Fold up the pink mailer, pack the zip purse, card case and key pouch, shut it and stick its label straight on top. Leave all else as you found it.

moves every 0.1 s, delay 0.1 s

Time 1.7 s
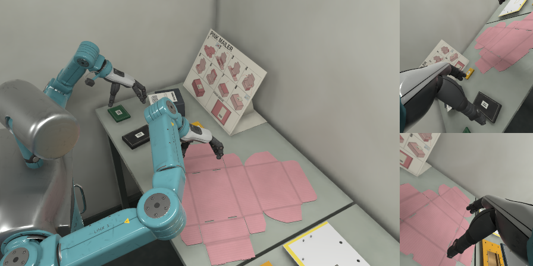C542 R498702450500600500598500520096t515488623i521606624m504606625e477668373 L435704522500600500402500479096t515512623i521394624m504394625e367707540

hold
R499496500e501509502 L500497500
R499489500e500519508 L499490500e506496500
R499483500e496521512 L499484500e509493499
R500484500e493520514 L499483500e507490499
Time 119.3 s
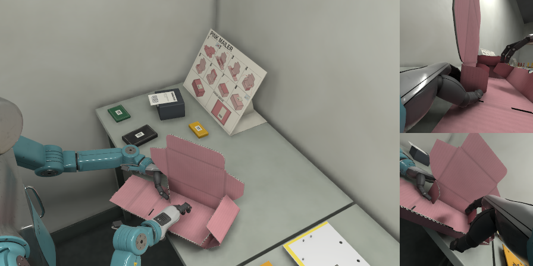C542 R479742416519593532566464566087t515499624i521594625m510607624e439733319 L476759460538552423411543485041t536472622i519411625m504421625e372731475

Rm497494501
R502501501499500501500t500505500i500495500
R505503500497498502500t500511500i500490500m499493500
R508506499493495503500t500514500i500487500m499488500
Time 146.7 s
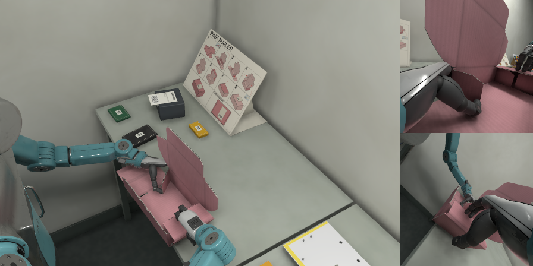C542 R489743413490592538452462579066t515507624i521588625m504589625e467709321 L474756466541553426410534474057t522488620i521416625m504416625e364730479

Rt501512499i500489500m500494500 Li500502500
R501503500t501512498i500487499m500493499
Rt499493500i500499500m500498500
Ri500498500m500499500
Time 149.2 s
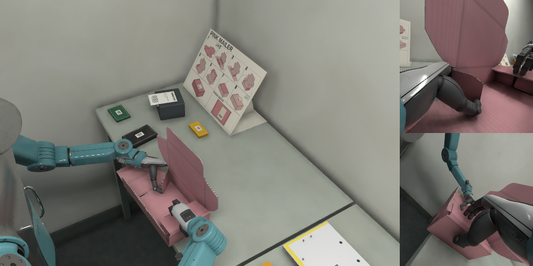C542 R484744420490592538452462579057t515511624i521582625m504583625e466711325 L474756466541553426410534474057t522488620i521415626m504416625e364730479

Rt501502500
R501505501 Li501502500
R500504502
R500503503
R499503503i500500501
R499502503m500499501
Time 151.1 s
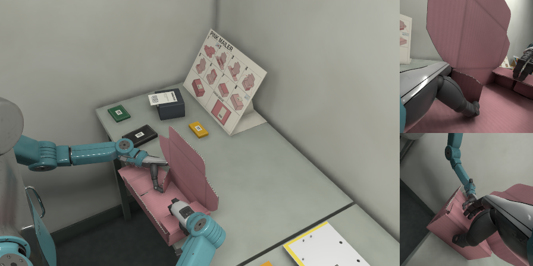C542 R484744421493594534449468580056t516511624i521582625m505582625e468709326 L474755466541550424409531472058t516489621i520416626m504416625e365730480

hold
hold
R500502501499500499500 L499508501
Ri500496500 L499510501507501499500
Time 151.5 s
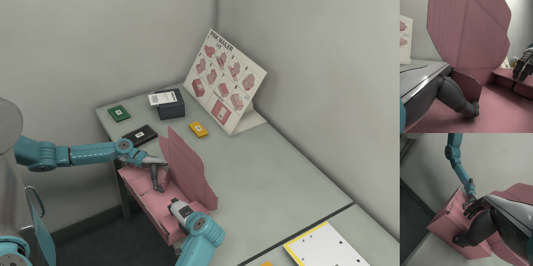C542 R484744422494594533449468580056t516511624i521582625m505582625e468709326 L474755466541550424409532472058t516489620i521416626m504416625e365730479

R500502500500501500500 L500513501509501498500t475508496i501502499
R500501500501502501500t499505500i500497500 L499515501510500498500
R500499499504505504500t500502500i500499500m499500500 L499516500509500498500
R500496498507509506500t501500500i500501500m500501500 L499517500509500498500
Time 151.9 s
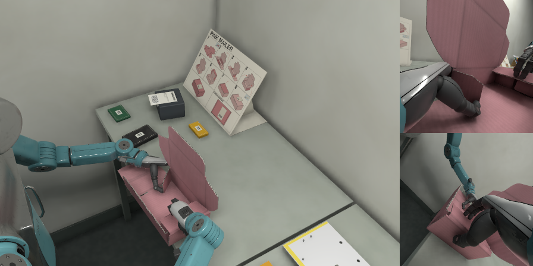C542 R484744421494594535452467581056t515510624i521581625m504581625e468709325 L474755467541552425410533473058t519489620i522416625m504416625e365730479

R500495497508512506500i500501500m500501500
R500496496507514505500 L499517499
R500499497504516504500 Lt469507496i500501500
R501500498502518503500
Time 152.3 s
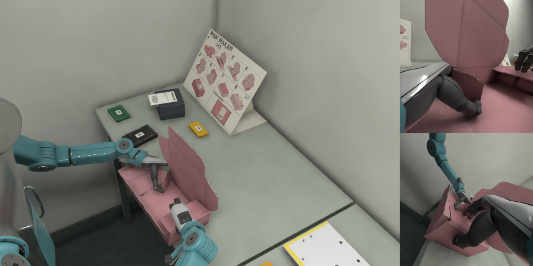C542 R483742420495589545470455584058t515509624i521582625m504582625e463713318 L474756467541553426410534474058t522489620i522416625m504416625e365730479

R501500498502518502500t502502500
R500500498501518502500
R500501498501518502500t502503500 Li499500501
R500500498502517502500
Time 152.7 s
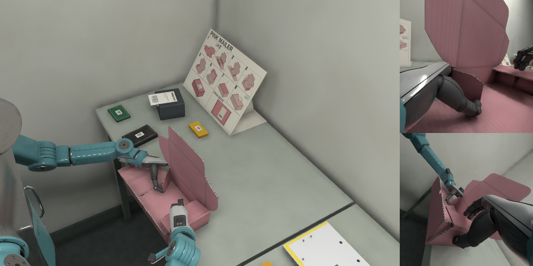C542 R483742419505588547495453588058t515509624i521582625m504582625e460713309 L474756467541553426410534474057t522489620i522416625m504416625e365730479

R500500498502517502500
R500500499501517503500t503503500
R500500499501518504500
R501500499501518504500
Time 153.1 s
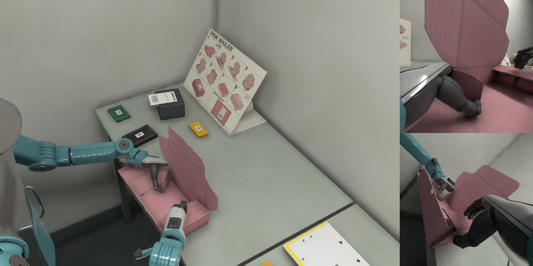C542 R483741417514587547518451585057t514510624i521582625m504582625e454718306 L474756467541553426410534474058t522489620i521416626m504416625e365730479

R502500499500518505500t505503500
R502501499500518505500
R502502499500516506500t506503500 Li500500499
R502503498500514507500t507503500
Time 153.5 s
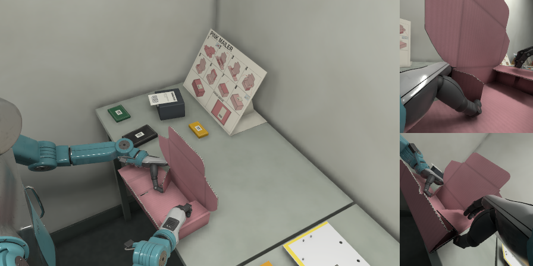C542 R484741416520588544539452578057t514510624i521582625m504582625e443728310 L474756467541554426409533474058t522489620i521416626m504416625e365730480

R502504500500508506500
R500505501499503505500t507502500
R500505502t508502500m500499500 Li501500500
hold
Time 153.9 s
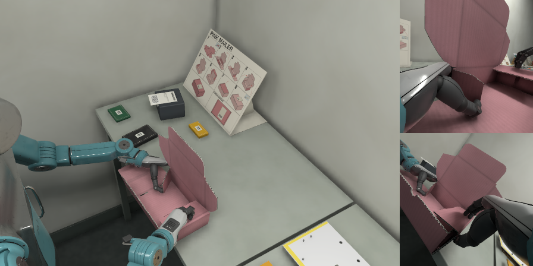C542 R484742415519589542552454572056t514512624i521582625m505583624e439731312 L474756467541554426409533474057t522488620i521416625m504416625e365730480

hold
R499505501t509499501i500501500m499499501
R498505500498500503500t509497501i500503500m499501501
R497505500497500504500t510495501i500504500m499502501
R497505499496500504500t509496500i500502500
R496505498496500504500t508494499i500504500m499503500 Li499500501
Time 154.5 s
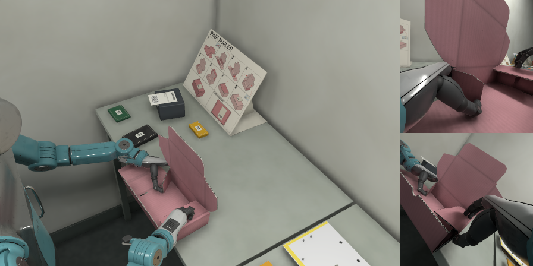C542 R484742415518589542552455573059t516510625i521583625m505585625e439731312 L474756467541554426409533474058t522488620i522416625m504416625e365730480

R496505498496500504500t507494499i500504500m499502500
R496505498496500504500t505492499i500506500m500503500
R496504498496501504500i500503500
R495504498496503503500t502493500i500505500m500502500
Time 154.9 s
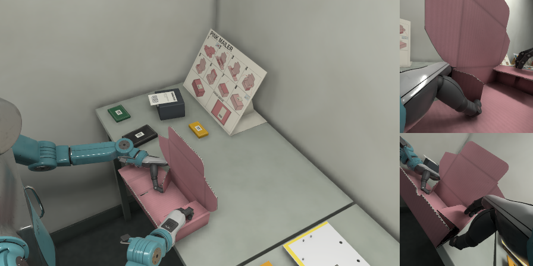C542 R482742413515591538553460575074t520502624i521589625m503593625e440730312 L474756467541554426409533474058t522488620i521416626m504416625e365730480

R495504498496504503500t495498500m500501500
R494503499497505503500t493499500i500505500m500502500
R494503499497507503500t494500500i500504500
R495503500497509502500t497499500m501500500 Li501500499
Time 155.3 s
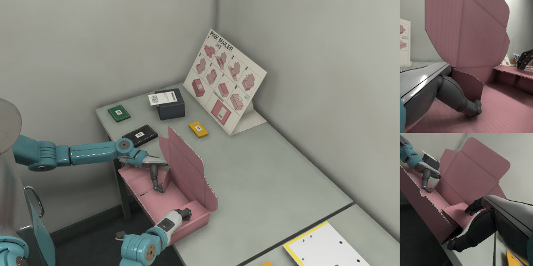C542 R479742412514593533559465573084t518497624i521594625m503598625e438732314 L474756467541554426409534474058t522488620i521416626m504416625e365730480

R496503503497512502500m501498501
R496503506498515501500m501497501
R496503508498517501500m500495501
R497503508498517500500
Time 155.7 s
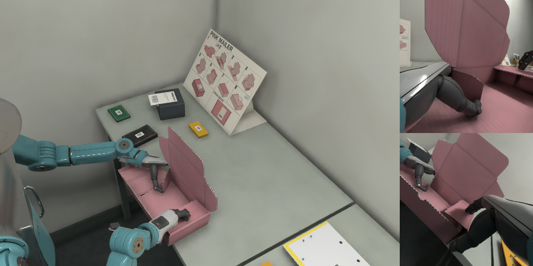C542 R477742413518594529571468563088t516496624i521597625m505602625e433737321 L474756467541554426409534474058t522488620i521416625m504416625e365730480

R499504509498516500500m499493501e486507527
R503504509498513500500e496502522
R507504510498508500500m499493500e505499517
R510506510497504501500m499494500e511497513
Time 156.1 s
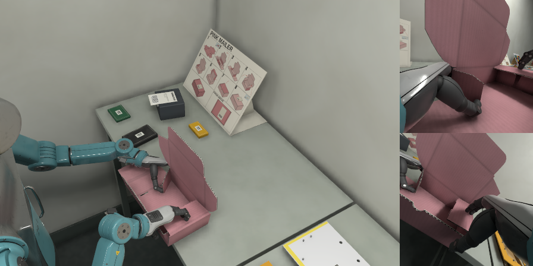C542 R476742416525594523583467545087t516496624i521597625m505599625e427740332 L474756467541554426409534474057t522488620i522416625m504416625e365730479

R510507509497502502500e513496509 Li499500501
R508508506497501502500e513495505
R508508504m500501502e511495502
R506509503498500503500t501504501m500503502e507497501
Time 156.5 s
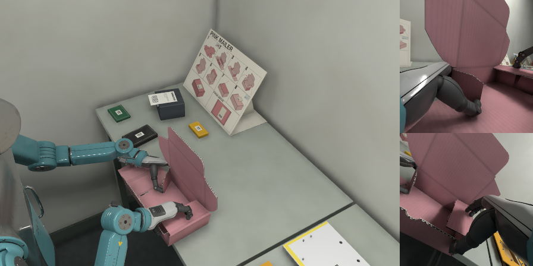C542 R479742419527594519585467542086t514493623i521597625m504592624e432738335 L474756467541554426410534474057t522488620i521415626m504416625e365730479

R505509503m500505502
Rt502505502m499504502
R504508502t502506502m500505502
R504507501t502507502 Li501501499
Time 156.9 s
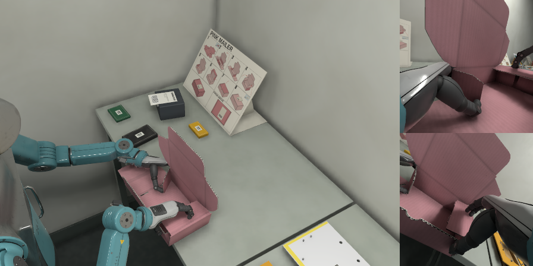C542 R479742419526595519585468542088t514493624i521597625m504595625e433737336 L474756467541554426410534474057t522488620i521415626m504416625e365730479

R503504500m500503501
R502500499t503507501
R499493498499501502500t501504501i500497501
R497487495500502502500t500506501i500495501m500498499
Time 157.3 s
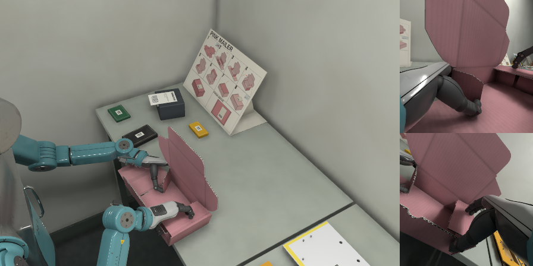C542 R479742419525595518585469543087t515496625i521597625m504599626e434737336 L474756467541554426410534474057t522488620i521416625m504416625e365730479

R497482490500505503500t499508501i500493501m500496499e508496503
R499480486501509505500t499508501i500494500e514494504
R500481483501511506500t499495499i500505499m500500499e510495507
R502485482501513506500e504498508
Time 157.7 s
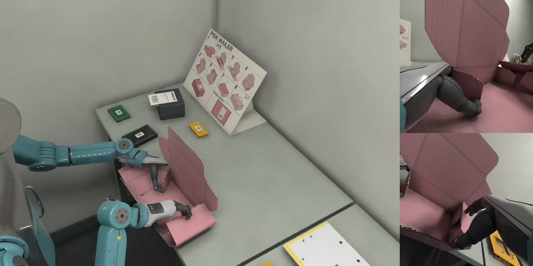C542 R477734414523596517589473535074t515504626i521590626m504596625e436736337 L474756467541554426410534474057t522488620i521416625m504416625e365730479

R506491481501514505500m500502500 Li500501501
R511497481501515504500
R513503481501515503500
R513509482501514502500t501500500
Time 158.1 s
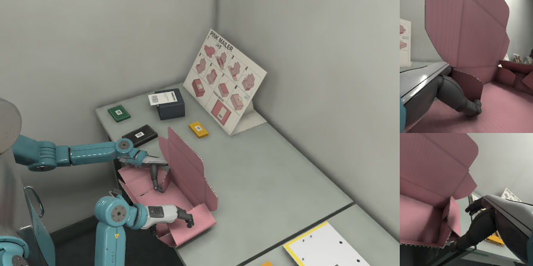C542 R479729405519597516596479516086t514496625i521597625m504598625e437736339 L474756467541554426410534474057t522488620i521416626m504416625e365730479

R512517485500511501500
R510522488499507500500
R508520491499504500500
R506515493500503500500e490504492
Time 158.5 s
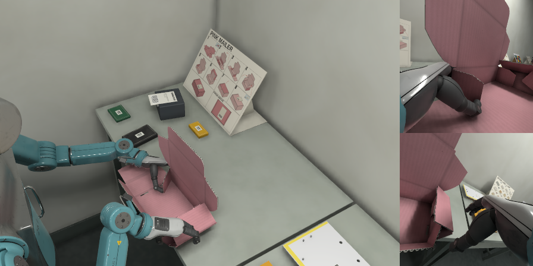C542 R483735398520597514598480500086t515496625i521597625m504598625e434737335 L474756467541554426410534474057t522488620i521416626m504416625e365730479

R504508497e492503497 Li499501499
hold
hold
hold
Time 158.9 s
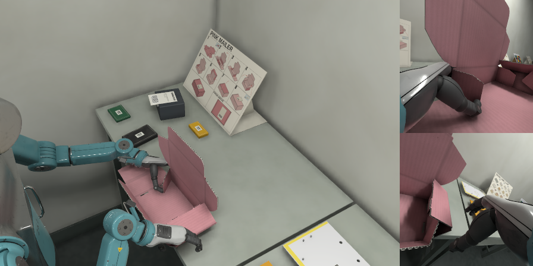C542 R484739396520597513598480497086t515496625i521597625m504598625e431738333 L474756467541554426410534474057t522488620i520416625m504416625e365730479

R499506503500502501500
R496511505500504501500 Li501500500
R492517508500505501500
R491520509500507501500
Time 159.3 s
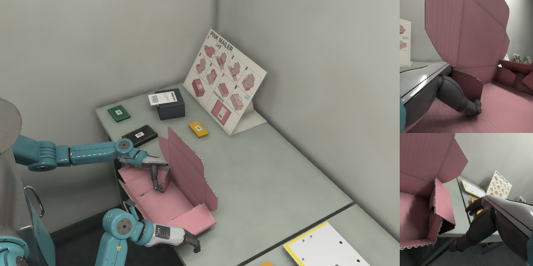C542 R482742397520597513598481493086t515496625i521597625m504598625e429739334 L474756467541554426410534474057t522488620i521416625m504416625e365730479

R491517511500508501500 Li500500501
R493513512501507501500
R496506514502506500500
R500501515503505500500
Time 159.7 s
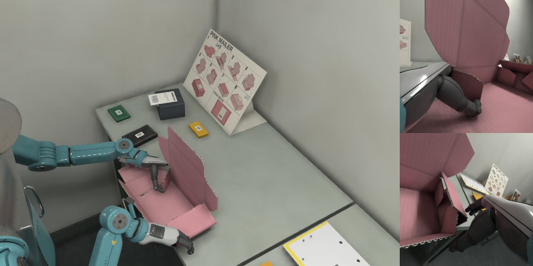C542 R479748402520597512597482483086t515496625i521597625m504598625e424740339 L474756467541554426410534474057t522488620i521415626m504416625e365730479

R504498514503501500500
R508499511502498500500
R511499509501497500500
R511499509502496500500
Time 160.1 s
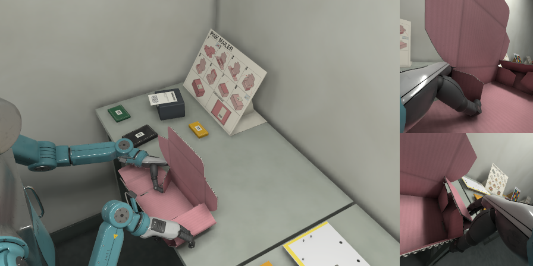C542 R480747407521597515597482481086t515496625i521597625m504598625e424740343 L474756467541554426410534474057t522488620i521416626m504416625e365730479

R509500508
R506501506501498500500 Li500501499
R504501504t501501500
hold
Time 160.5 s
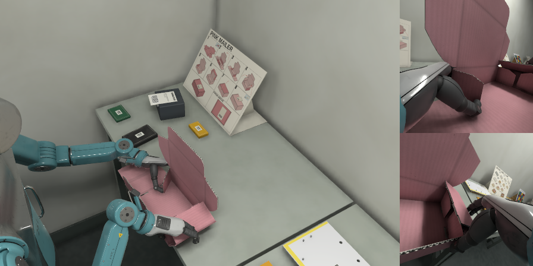C542 R483746409520596518597482485087t514495624i521597625m504598625e426739344 L474756467541554426410534474057t522488620i521416625m504416625e365730479

hold
Rt503502500
hold
R503501502t503503500
R505501504500499500500t504503501i500500501
R505500505501496499500e507499494 Li501500501
R504500506503492499500e513498485
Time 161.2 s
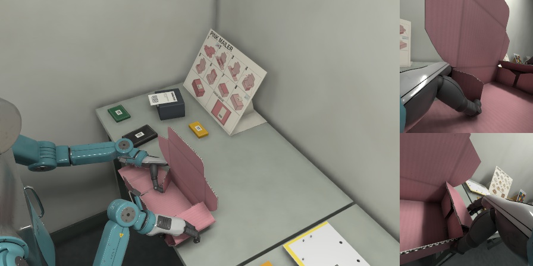C542 R483746410520596518597482486088t514495624i521598625m504598625e426739344 L474756467541554426410534474057t522488620i521416625m504416625e365730479

R503500506505488499500t505504501e516497478
R502500507506486499500i501499500e511498477
R501500507506485499500t505504501e502500480
R501499506506486499500e499500481
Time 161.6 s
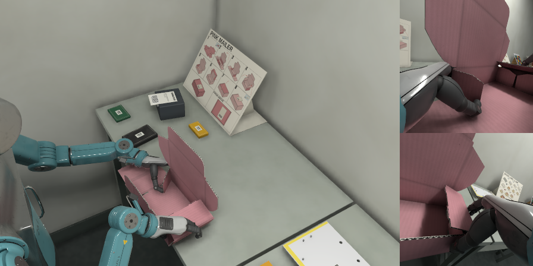C542 R484746412519595526598481500087t514495624i521598626m504598625e432738336 L474756467541554426410534474057t522488620i522415626m504416625e365730479

R501500505505489499500t505504501i501500499 Li499501500
R502500504504492500500i501500499
Rt504504501
R502500502501498500500 Li500501499
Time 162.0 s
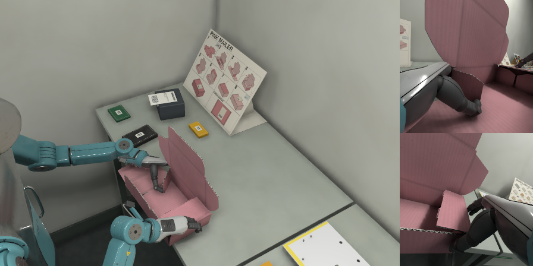C542 R484746414515592536597479515086t515496624i521596625m504598625e432738330 L474756467541554426410534474057t522488620i521415626m504416625e365730479

hold
Rt504505501i501501500
R501500503501500500500
R501500503503498500500t503505501
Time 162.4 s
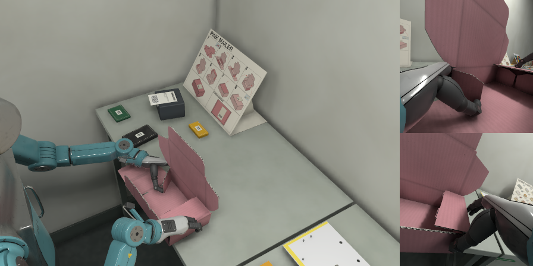C542 R484746414514592537596479517086t516496624i521597625m504598625e432738329 L474756467541554426410534474057t522488620i521416625m504416625e365730479

R501498504505496499500
R501497503508494498500
R500495502511494498500 Li500501501
R499495503511493498500
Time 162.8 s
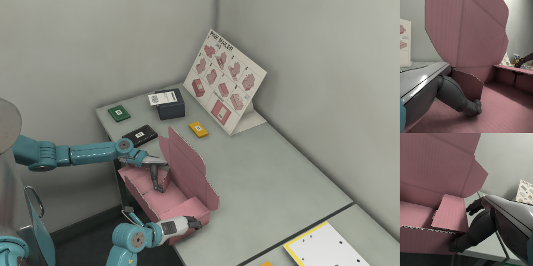C542 R483745415513588545595475521087t516496624i521598625m504598625e431738325 L474756467541553426410534474057t522488620i521416625m504416625e365730479

R500497505508491498500i501500501
R500499505505491498500t502504501
R501501505502493499500
R501502504500496500500
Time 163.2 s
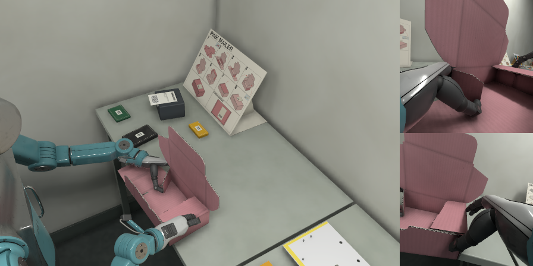C542 R483743416510583555591470529087t516496625i521599625m504598625e431736318 L474756467541553426410534474057t522488620i521416626m504416625e365730479

Ri501497500
Rt502505500
hold
R501502502i500497501
R501501503496501499500t501505501i500496501 Li501501499
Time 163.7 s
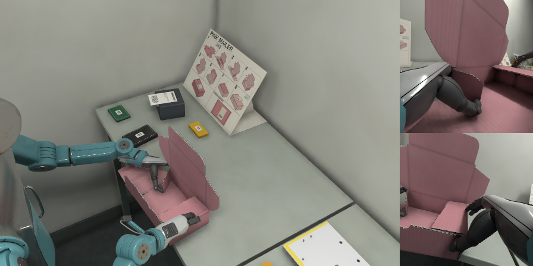C542 R483743416509583555590470531087t516496624i522599625m504598625e433736317 L474756467541553426410534474057t522488620i521416626m504416625e365730479

R500501503492502497500i499496501
R500501504488503496500i499496501
R500501505485504495500i499496501
R500501505483505494500i500495501
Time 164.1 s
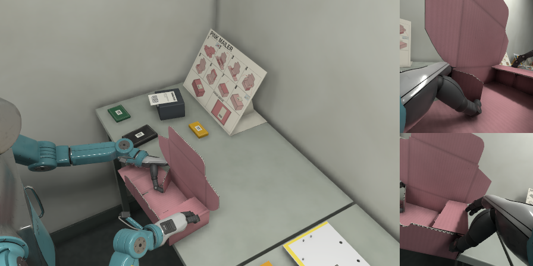C542 R482742417514587547590469532087t515496624i521599625m504598625e434736322 L474756467541554426410534474057t522488620i522416625m504416625e365730479

R500501504483505493500
R500502504483504493500 Li500501501
R500502505482504494500e510496526
R500502506482503494500 Li499501501
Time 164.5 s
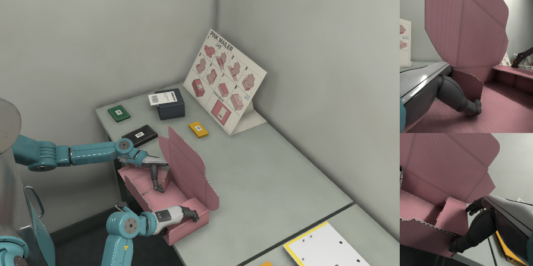C542 R482742417525594524589468533087t516496624i521598626m504598625e436736332 L474756467541554426410534474057t522488620i522416625m504416625e365730479

R499503507482502494500i500495500
R499504507482501494500t500506501
R499505507482500494500
R499505507482501494500
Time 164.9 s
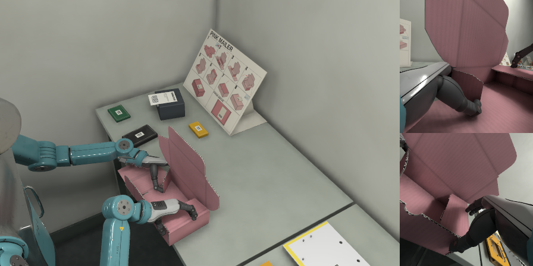C542 R482742418535594499587468538086t515496624i521597625m504598625e440734343 L474756467541553426410534474057t522488620i521416626m504416625e365730479

R500505506482503494500 Li500501499
R501505505483504494500i501497501
R502505504483503494500i501498501
R502505503486503496500t502506501 Li501501500
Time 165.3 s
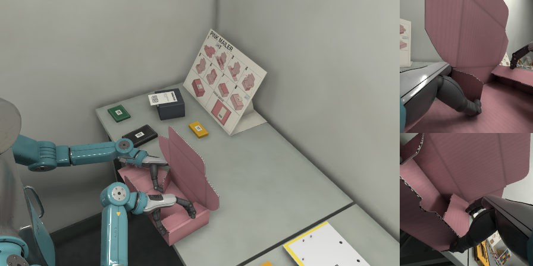C542 R481743419543587475585471543086t514496624i521596625m504598625e441731352 L474756467541553426410534474057t522488620i521416625m504416625e365730479

R502505502490502497500i501499501
Rm500499500
Ri501500500m501499500
hold
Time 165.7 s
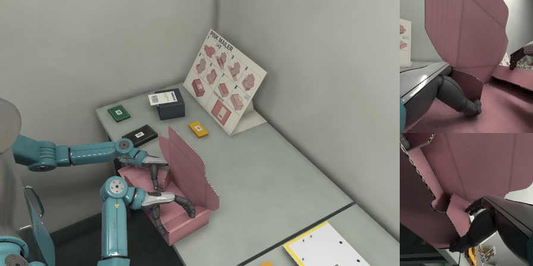C542 R481743420546580462585472545085t515496624i521596626m504598625e441730357 L474756467541553426410534474057t522488620i521416625m504416625e365730479

hold
R502504502496499500500t502506501i501500500m501498500
R501504503493496499500i501501500
R499506505495492500500e506499496
R499508505499489503500
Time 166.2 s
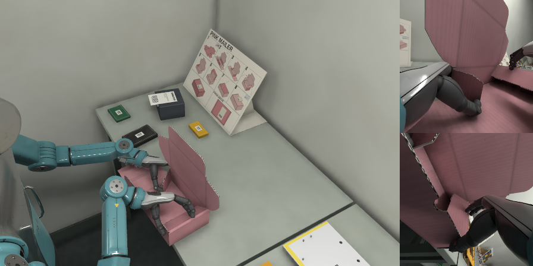C542 R481743420548577459584473548086t516496624i521596626m503598625e442729358 L474756467541553426410534474057t522488620i521416625m504416625e365730479

R500509503503487507500
R500509503506486511500m504499500 Li500501501
R500510504508486513500m507500501
R500512504508486515500i499500500m510500501
